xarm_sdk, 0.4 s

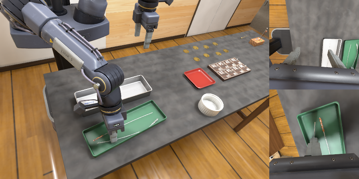R 723 14 20, 31 -3 -95, -94 10 -32, 0. L 451 242 191, 0 0 -100, 100 -8 0, 80. Camera 952 -94 551, -55 38 -74, 45 88 12
right.set_servo_cartesian([722.8, 14.4, 19.9, -161.6, 0.1, -96.0])
right.set_gripper_position(0)
left.set_servo_cartesian([450.6, 242.1, 190.9, -180.0, 0.2, 85.5])
left.set_gripper_position(616)

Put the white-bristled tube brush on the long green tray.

right.set_servo_cartesian([723.0, 14.8, 20.1, -161.6, 0.1, -96.0])
right.set_gripper_position(116)
left.set_servo_cartesian([450.7, 242.1, 190.9, -180.0, 0.2, 85.5])
